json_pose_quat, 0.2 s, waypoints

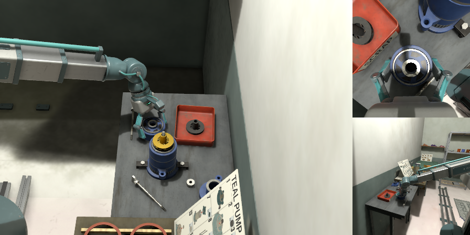R 722 135 -15, 29 -30 -91, -71 -70 0, 86. Base. Camera 745 -977 1252, 3 68 -73, 100 0 4
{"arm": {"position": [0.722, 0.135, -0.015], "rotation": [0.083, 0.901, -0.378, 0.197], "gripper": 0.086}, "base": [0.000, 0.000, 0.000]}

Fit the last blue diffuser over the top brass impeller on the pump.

{"arm": {"position": [0.721, 0.135, 0.003], "gripper": 0.077}}
